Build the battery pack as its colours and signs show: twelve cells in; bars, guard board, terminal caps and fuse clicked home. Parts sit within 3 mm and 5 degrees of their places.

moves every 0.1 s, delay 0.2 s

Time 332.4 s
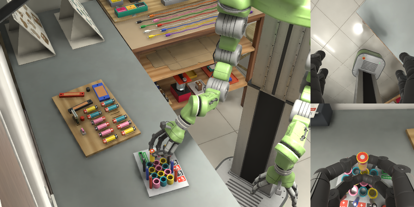C545 R499817501437571469456500590014t519486646i518516646m482506643r482495643e567807583 L605817452500600500407500536126t518574647i518426647m482426647r482574647e640780517

Ri502485495m500495498r500505498
R500499502i502486495
Ri503486495
Ri503486494m500496498r500504498
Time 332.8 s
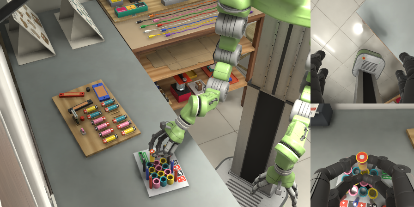C545 R499817501437571469456500590015t519485647i518516646m482506643r482494643e567807583 L606817452500600500407500536126t518574647i518426647m482426647r482574647e640780517

R500499501t499509496i503486494
Ri503487495
Ri503487495
R500502502t500510496i503487495
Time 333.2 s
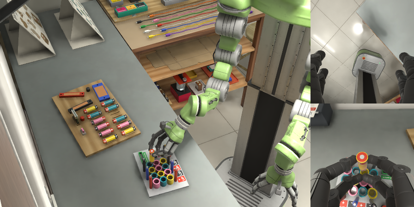C545 R498817501437571469456500590015t518485647i518516646m482506643r482494643e567807583 L606817452500600500407500536126t518574647i518426647m482426647r482574647e640780517

R500507504500501499500i503486495m500495498r500505498
R499516505i503486495
R499525505499500498500i503486495
R499530504499500499500i503486495
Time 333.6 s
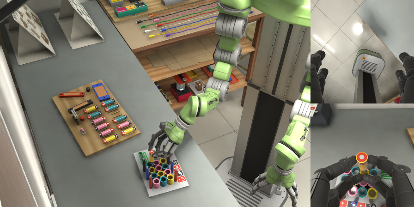C545 R498819502438572470457500590015t518485647i518516646m482506643r482494643e568808584 L606817452500600500407500536126t518574647i518426647m482426647r482574647e640780517

R500529503i503486494
R501526501i503486494
R501523501i503486495
R501518501i503486495
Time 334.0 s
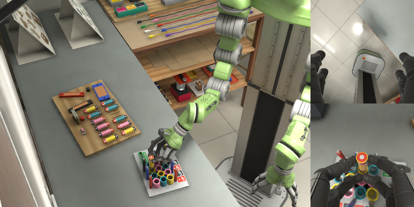C545 R498831503438572469457501590015t518485647i518516646m482506643r482494643e569811588 L605817452500600500407500536126t518574647i518426647m482426647r482574647e640780517

R501513502i503486495
R501507501i503486495
Ri503486495
R500500501i503486494
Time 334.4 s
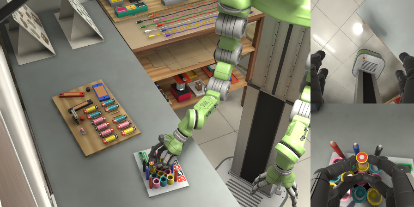C545 R498838503438572469457501590015t518485647i518516646m482506643r482494643e570812590 L606817452500600500407500536126t518574647i518426647m482426647r482574647e640780517

Ri503486494
Ri503486494
Rt500505498i501493498m500497499r500503499
R501500501t500501500i500500501m500499500r500501500
Rt500499500i500501500m500501500r500499500
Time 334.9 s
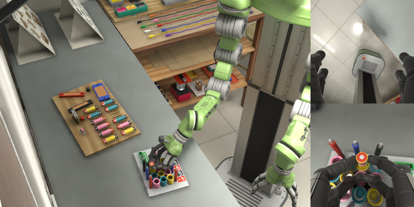C545 R498839503438572469457501590015t518485647i518516646m482506643r482494643e570812590 L606817452500600500407500536126t518574647i518426647m482426647r482574647e640780517

Rt500498500i500501500m500502500r500498500
R500499501t500498500i500502499m500502500r500497500
Rt500497500i500503500m500503500r500497500
Rt500496499i500504499m500508501r500492501
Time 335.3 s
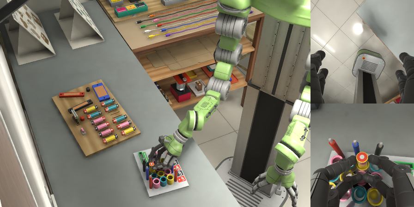C545 R498839503438572469457501590019t518483647i518518647m482508644r482492644e570812590 L605817452500600500407500536126t518574647i518426647m482426647r482574647e640780517

Rt501497500i500502500m500510502r500491502
R501496501m500509502r500491502
R501491501m500506502r500494502
R500483502501499500500
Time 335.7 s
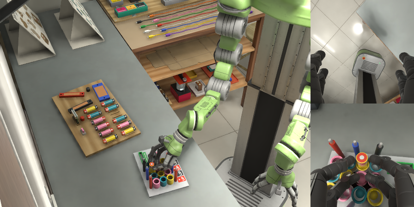C545 R498839503438572469457501590026t518479647i518521646m482516645r482484645e570812590 L606817452500600500407500536126t518574647i518426647m482426647r482574647e640780517

R498474504502498500500r500498501
R492471511505493503500m500501500
R484474521512485506500
R475481533519476510500m500501500
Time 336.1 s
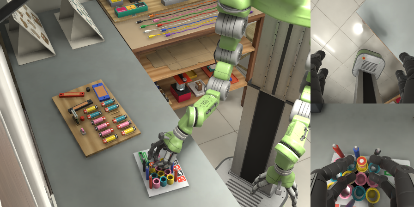C545 R497831504439573469454499589026t519479647i518521647m482520647r482480647e569810589 L606817452500600500407500536126t518574647i518426647m482426647r482574647e640780517

R467486543525469513500
R464493548528465515500
R462497549529463516500
R462502549529463517500
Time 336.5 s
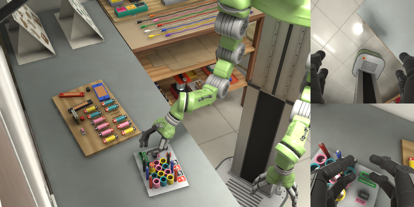C545 R486824518439572467428468562026t519479647i518521647m482521646r482480647e568810594 L606817452500600500407500536126t518574647i518426647m482426647r482574647e640780517

R462504549529463517500
R463505549529463518500
R463506549529463518500
R463506549529464518500
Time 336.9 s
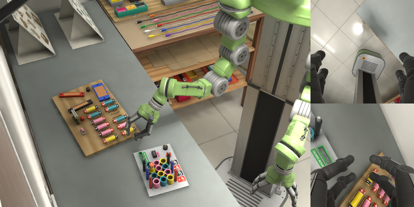C545 R470825538440572465423436500026t519479647i518521647m482521646r482480647e566811599 L605817453500600500407500536126t518574647i518426647m482426647r482574647e640780517

R463505549529464518500
R462505548529464519500
R463506548529464519500
R464508548528464519500
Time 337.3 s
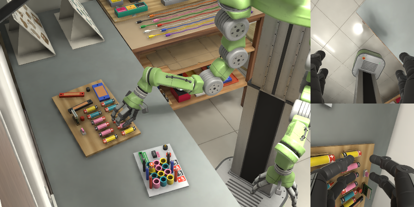C545 R454827558441571462458433439026t519479647i518521647m482521646r482480647e558811602 L605817453500600500407500536126t518574647i518426647m482426647r482574647e640780517

R465511547528465518500
R466514544526467518500
R468516542525469517500
R475515535521474515500
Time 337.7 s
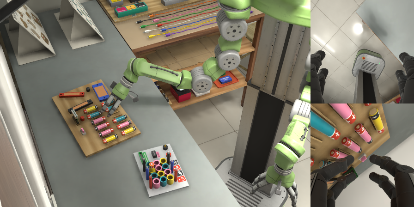C545 R438832578442571460513460409026t519479647i518521647m482521646r482480647e547809606 L605817453500600500407500536126t518574647i518426647m482426647r482574647e640780517

R483510524515482511500
R491505513509490506500
R497501505504496503500
hold
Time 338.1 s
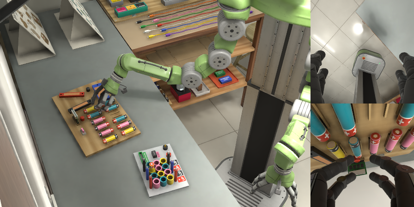C545 R428837591442570459548489413026t519479647i518521647m482521646r482480647e539807610 L605817453500600500407500536126t518574647i518426647m482426647r482574647e640780517

hold
hold
hold
hold
